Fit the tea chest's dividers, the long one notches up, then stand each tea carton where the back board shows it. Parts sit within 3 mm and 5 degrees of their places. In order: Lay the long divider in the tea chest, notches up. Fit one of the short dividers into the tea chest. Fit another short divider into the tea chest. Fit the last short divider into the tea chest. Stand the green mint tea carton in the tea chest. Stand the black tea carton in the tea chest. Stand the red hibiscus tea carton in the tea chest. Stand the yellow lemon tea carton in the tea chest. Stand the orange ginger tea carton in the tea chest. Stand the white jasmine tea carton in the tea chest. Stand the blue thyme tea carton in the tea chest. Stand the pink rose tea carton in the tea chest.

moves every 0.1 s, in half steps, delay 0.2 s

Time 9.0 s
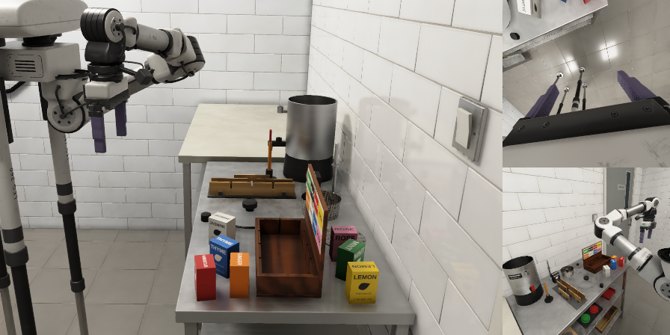C519 R430573492500600500491500400110e458538575

hold
B501498501
B504494502
B508487504
B512480505
B515473507
B519468509
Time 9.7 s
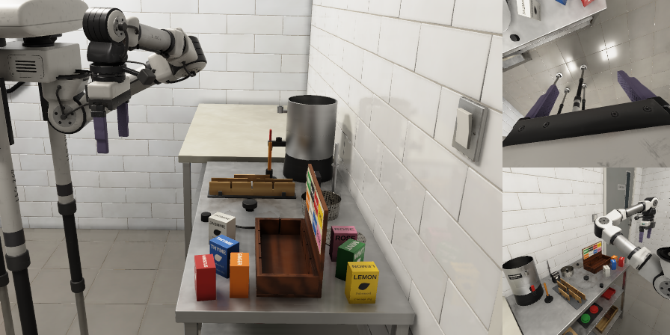C519 R433573488500600500492500400110e460538571

B522464511
B524461512
B525458512
B526456512
B526456513
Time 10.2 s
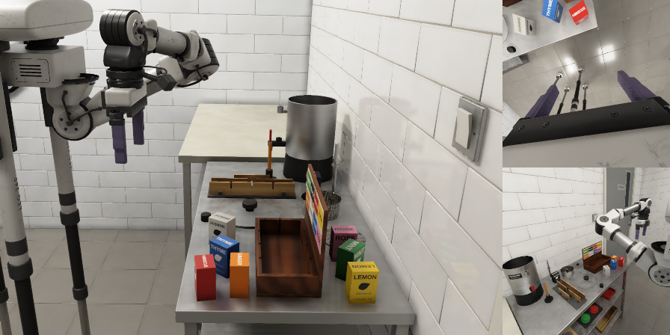C519 R446573473500600500496500400110e470538558

B526458513
B524460512
B522463510
B519467509
B517472508
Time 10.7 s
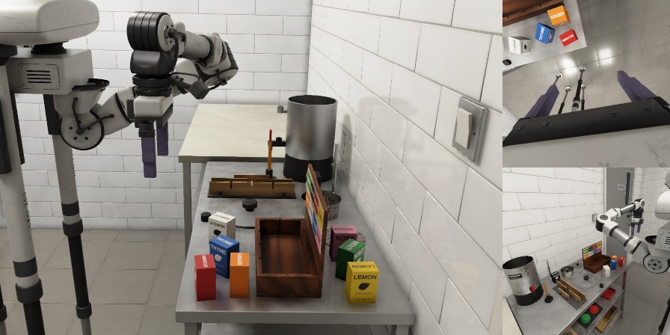C519 R462573457500600500500500400110e482538542

B513478507
B510484505
B505491503
hold
hold
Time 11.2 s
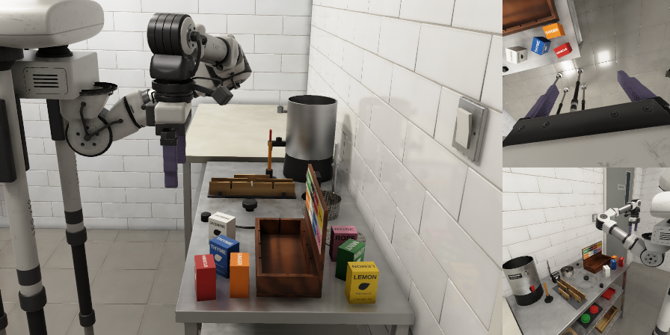C519 R470573449500600500502500400110e489538535

hold
hold
hold
R500492504500500500460
R501484512500500500460
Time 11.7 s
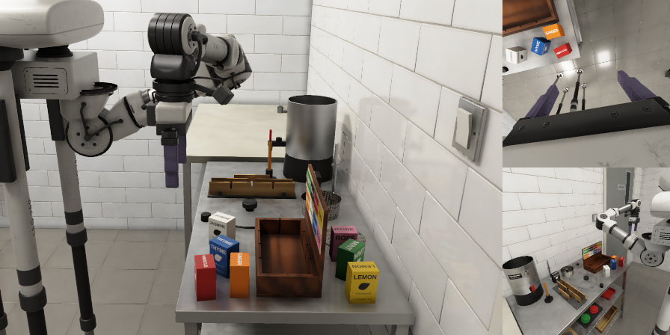C519 R470573449500600500502500400110e488538535

R507486531500500500460
R513494555
R519510582500500500460
R521522602500500500460
R524536619500500500460
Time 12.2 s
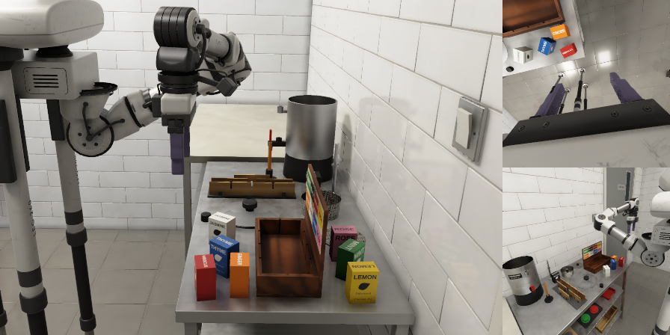C519 R473572462500600500502500400070e488540545

R527542625502500500460e470534632
R527546629502500500460e452528638
R527544629502500500471e433518639
R527546629e422522632
R527546627e405512624
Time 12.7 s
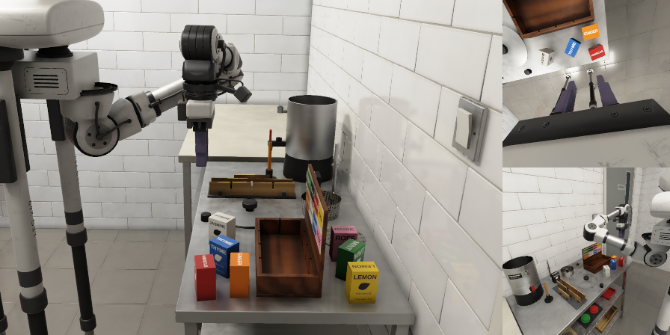C519 R479582491500600500502500400025e479548578

R527546627e396514613
R527544629e389512601
R527546629e390520589
R527546629e389518572
R527546629e398534561
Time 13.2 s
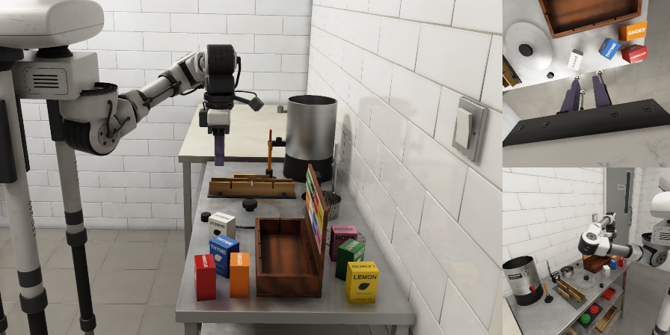C519 R486594523500600500502500400024e453553606

R527546627e405536550
R527546627e406520538
R527544629e413516528
R527544629e426528524
R527546627
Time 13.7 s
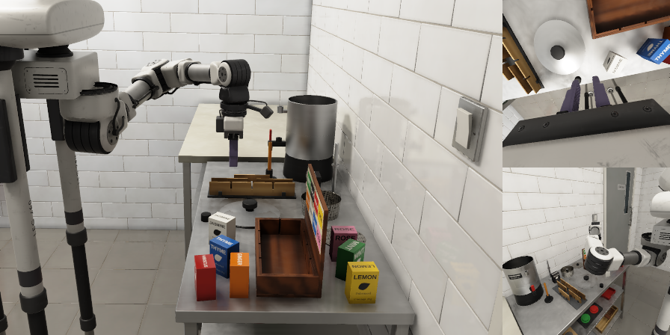C519 R493605555500600500502500400024e428559618

R527546627
R527546627
R526544619502500500500
R524542609
R522540590
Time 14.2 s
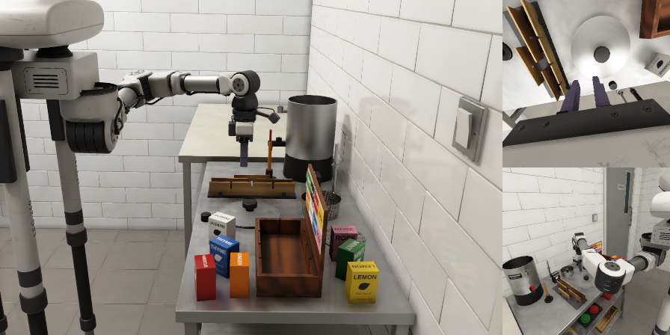C519 R499617587500600500502500400024e416569622

R520538574
R515534554
R509532537
R505534516
R501538506
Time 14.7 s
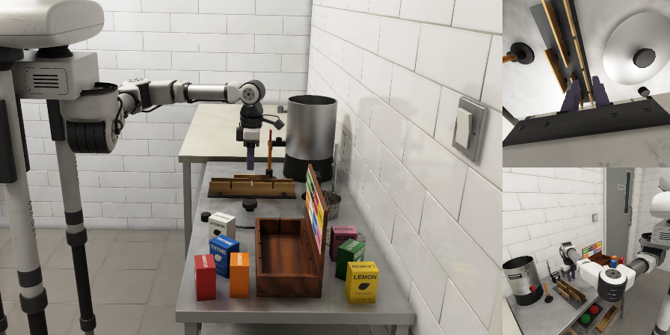C519 R503626605500600500502500400024e414574622

R502532500
R500522500
R500510498
R500504498
hold
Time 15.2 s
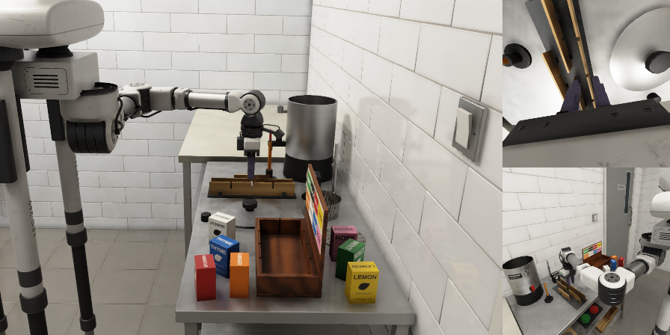C519 R503633605500600500502500400024e414578622

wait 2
R502508500
R506516499
R508532497
R506542497
R504546496
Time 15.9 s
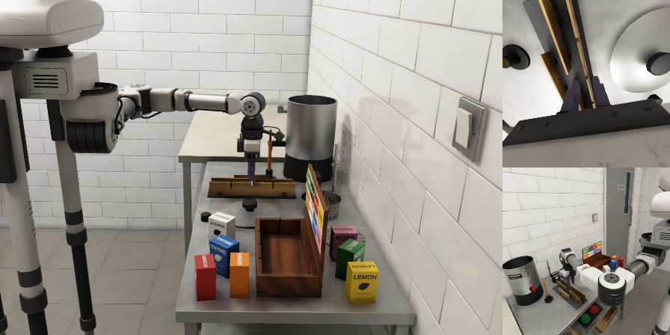C519 R504635605500600500502500400024e415579622

R502540498500500500476
R500530500
R500518500
R500508500
hold
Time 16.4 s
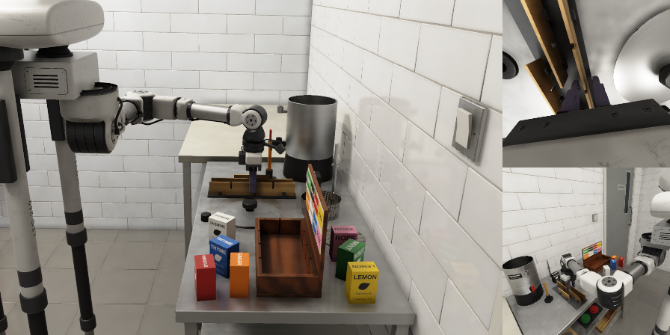C519 R505645605500600500502500400024e416583622

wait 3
R500500500
hold
hold
R500490500
R500478498
R501458494
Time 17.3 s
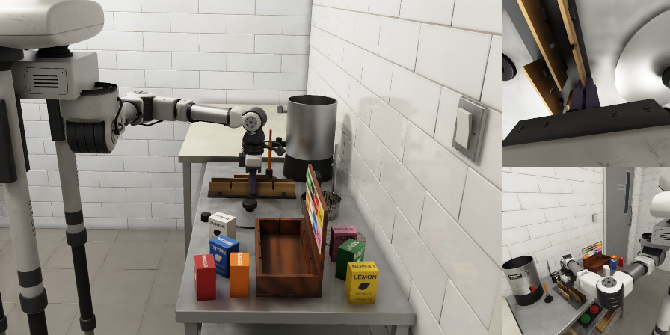C519 R505646605500600500502500400004e416583622

R503444484500498500500
R510438459500486500500
R514444431500472502500
R519456399500452502500
R523466378498434502500e565486488
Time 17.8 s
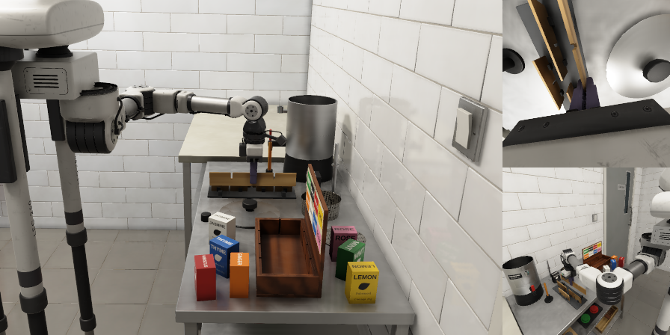C519 R506634599500600500509500400004e419576622

R526478366498424500500
R526484364498422500500
R526486364498422502500
R526486362498420502500
R528486362498420500500
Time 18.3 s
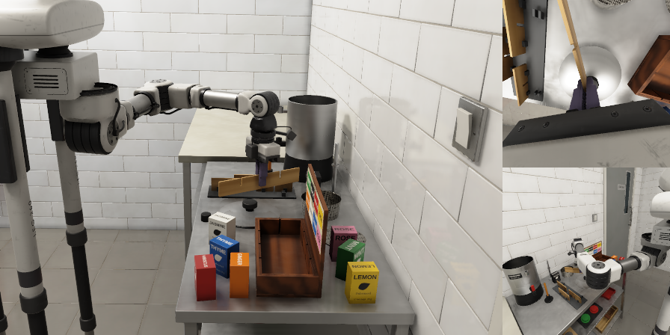C519 R512627568499600500562500422004e439572617

R528486362498422500500
R526486364496422500500
R526488368496426500500
R525490378498444500500
R522492390498464500500
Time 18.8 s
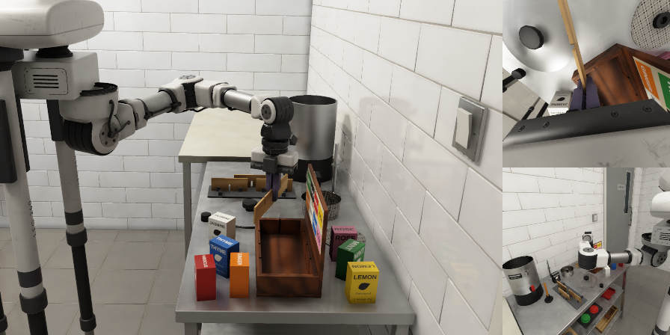C519 R518623533499600497598500479004e463566602

R518496405498482498500
R515502423
R511510445500500500500
R507518463
R506528482
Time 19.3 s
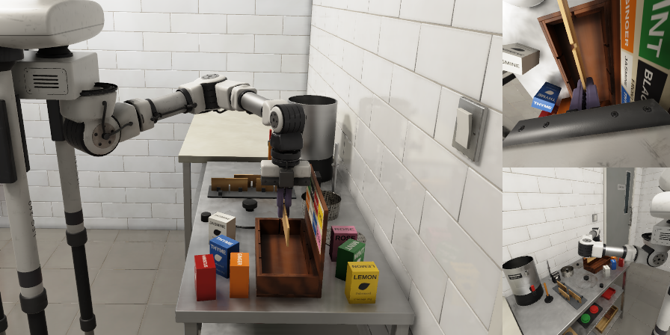C519 R523622508500600496600500501004e477565588

R501534494
R500530500e502522502
R500520500
R500512502
hold
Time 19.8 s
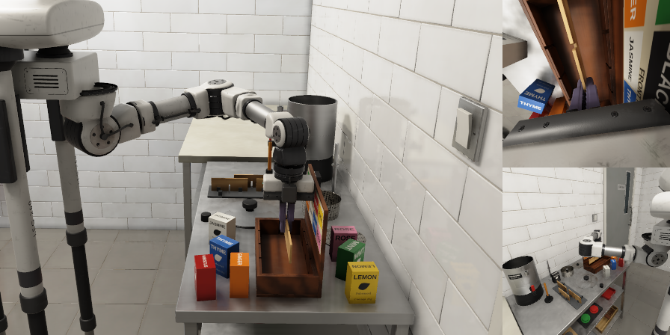C519 R524630505500600496600500501004e479569586

hold
R500500500
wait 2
R500502500
R500508502
R500512502
R500512502500500502500
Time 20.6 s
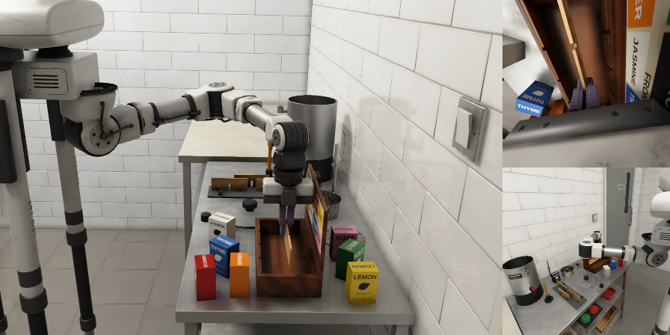C519 R524631505500600496600500501004e479570586

R500512500
R498512500
R496508500
R494506499498500500500
R492504499
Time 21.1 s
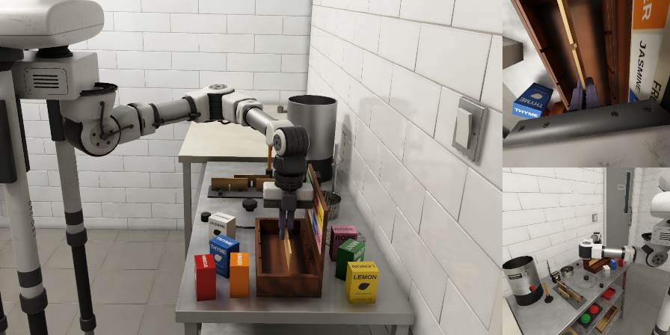C519 R524634505499600497600501501004e480571586

R492504501
R496504504
R499506506502500500500
R502508504504500500500
R504508504504500500500
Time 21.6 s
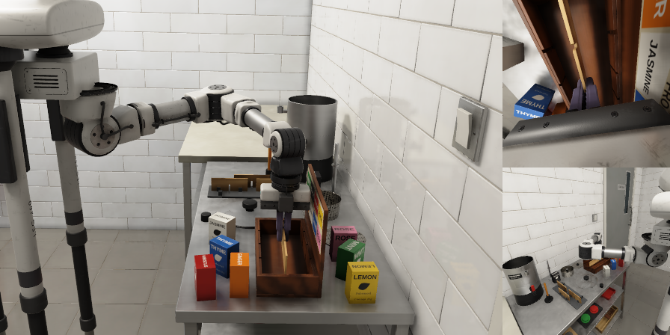C519 R522635506499600496600501500004e479571587

R506508505504498500500
R506506503504496500500
R506506503504496500500
R506504503504496498500
R504504502
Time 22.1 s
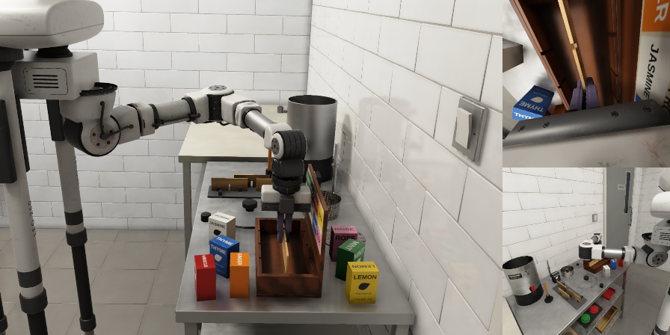C519 R523636506499600497600501501004e479572586

R500506502502500498500
R498508502502502500500
R496510502502504500500
R498510500
R498512500
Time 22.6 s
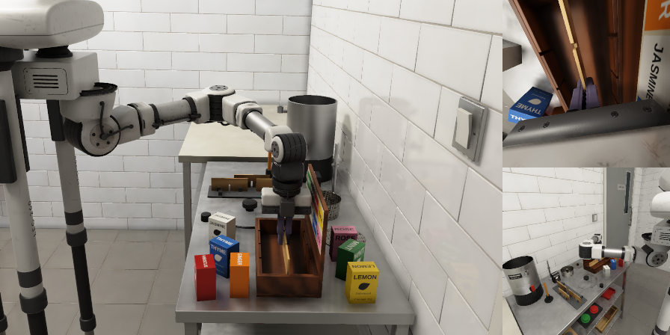C519 R523637506499600499600501501004e480572586

R500514500
R500514500
R500512500500500500500
R500512498
R500512498
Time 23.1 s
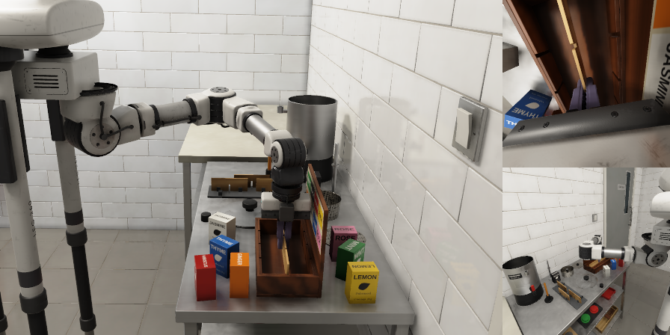C519 R523641506499600500600501501004e480573585

R500512498
R500512500
R500512500
R500512500
R500510500
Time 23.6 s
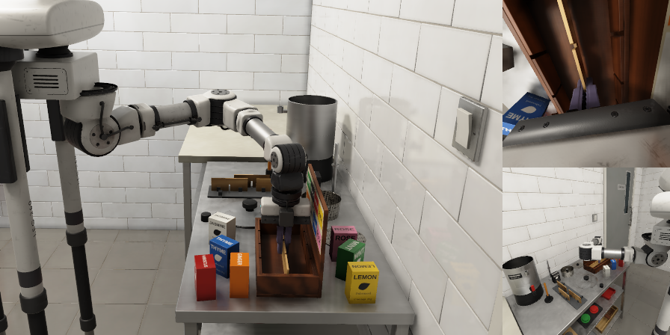C519 R523644506499600499600501501004e480575585

R500510500500498500520
hold
R500502500
hold
hold
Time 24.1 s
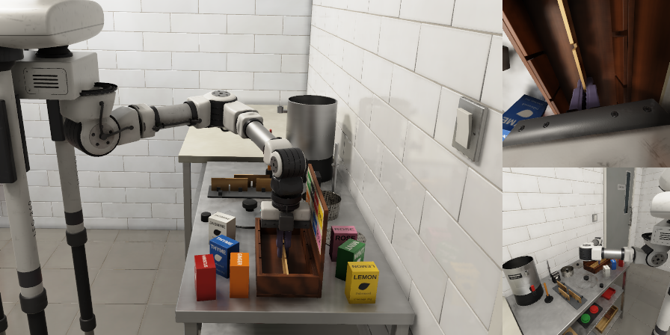C519 R523645506499600500600501501006e481575585

hold
hold
hold
hold
hold
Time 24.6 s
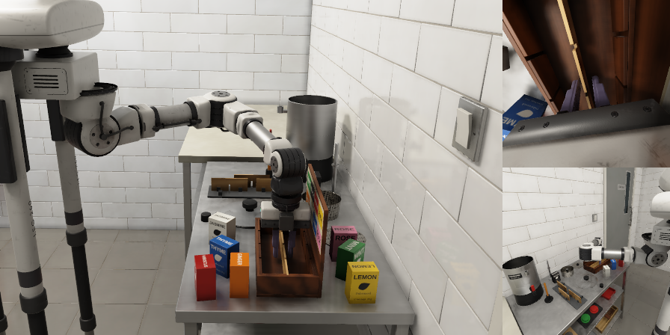C519 R523645506499600499600501502024e481575585

hold
R500490500
R500478500
R500460500
R500450502
R495450512
R487456529500498500500
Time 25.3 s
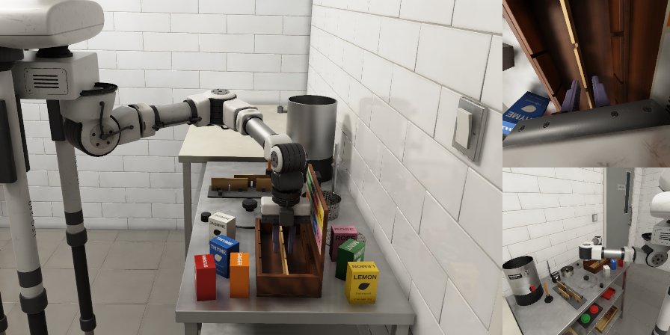C519 R523640506499600499600501502024e480572586

R477466556500490500500
R466472583500478500500
R456480607500462502500
R449484622500450502500e400492585
R448490630500442500500e388492580
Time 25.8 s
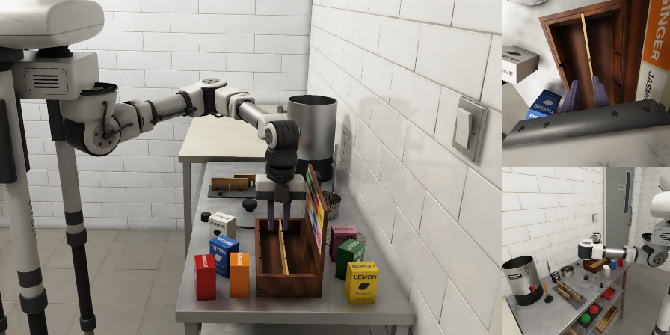C519 R518630519500600499599500512024e468566598

R452492630500440500500e381494574
R460492633502440500500e384496560
R468492636502440502500e387494548
R478492637502440500500
R486492637500440500500
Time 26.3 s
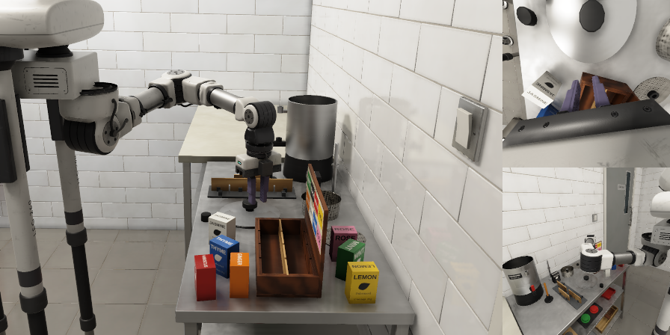C519 R506627552500600499581500559024e438565616

R496490638500440500500
R504492639500440502500
R514492638502440500500
R520494634502442500500
R523494625502448500500
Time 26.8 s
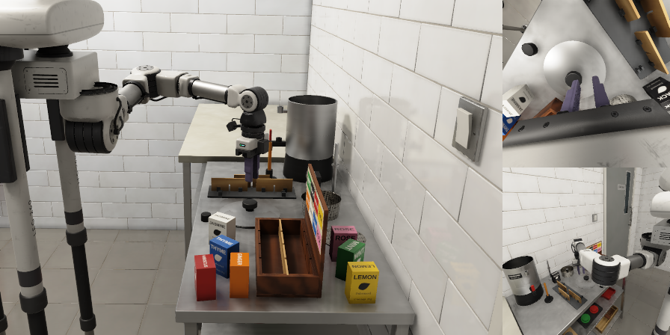C519 R505625587500600499540501592024e419563620

R522498612502454500500
R518502594502466500500
R515506578502480500500
R511510555502490500500
R509518537
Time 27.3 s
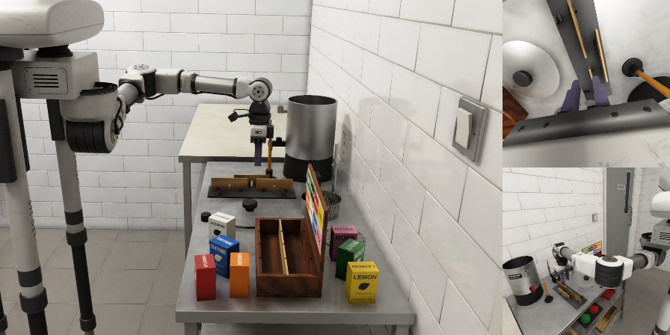C519 R510625617500600499500501600024e419564621

R504530518
R501538506
R500532498
R500520498
R500510500
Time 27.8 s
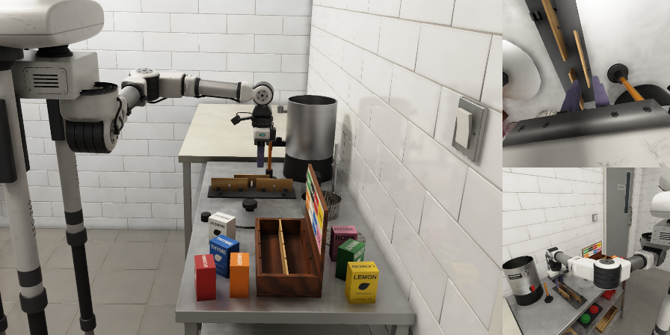C519 R511632622500600500498500600024e421567621

hold
R500502500
hold
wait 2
R500506498
R500514498500498500500
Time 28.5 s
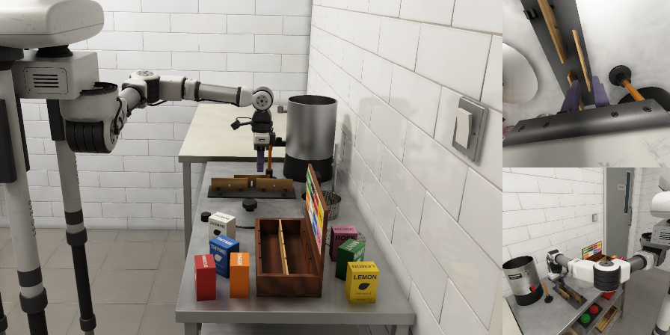C519 R511633622500600500498500600024e421568621

R500528500
R500538500
R500542500
R500536500500500500476
R500526500
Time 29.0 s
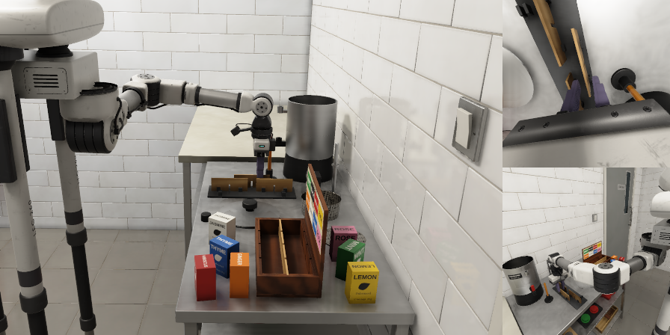C519 R511640622500600500498500600024e421571621

R500516500
hold
R500502500
hold
hold
